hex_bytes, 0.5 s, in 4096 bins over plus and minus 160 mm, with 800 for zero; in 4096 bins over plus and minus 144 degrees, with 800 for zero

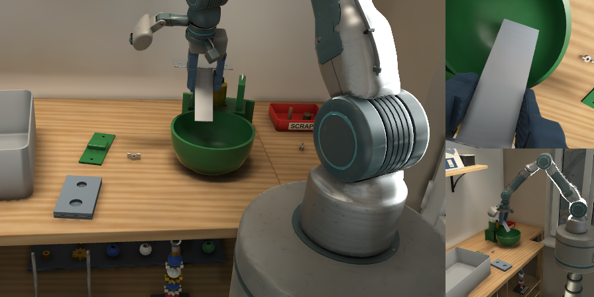R -17 542 1229, -5 97 22, -99 -1 -15, 43. Base. Camera 741, 5 50 86, 100 -9 0

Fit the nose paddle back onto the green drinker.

57A5CB9FF8267C48809F7800800800
